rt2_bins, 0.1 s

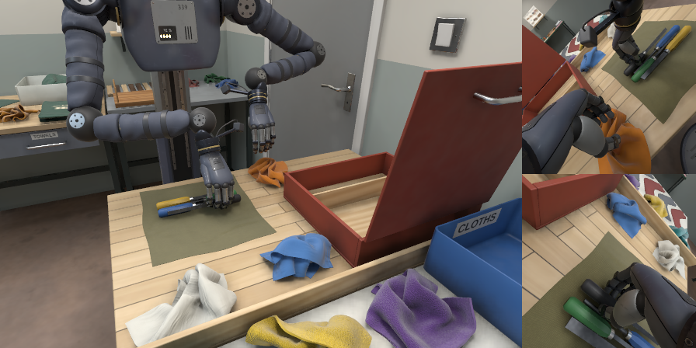R 428 22 827, -17 -2 -98, 98 12 -17, 17, tips 16 32 124, 21 64 125, 4 63 124, -13 62 121, -27 62 109. L 282 188 903, 0 0 -100, -97 25 0, 29, tips 15 -25 124, 21 -69 125, 4 -69 125, -12 -70 122, -27 -72 109. Base. Camera 1165 -195 1304, -81 37 -46, 41 91 1

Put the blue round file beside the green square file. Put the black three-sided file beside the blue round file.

0 128 128 128 128 128 128 246 127 116 132 128 135 130 128 130 129 128 129 129 128 128 128 128 128 128 128 128 128 177 128 128 128 128 128 128 128 128 128 128 128 128 128 128 128 128 128 128
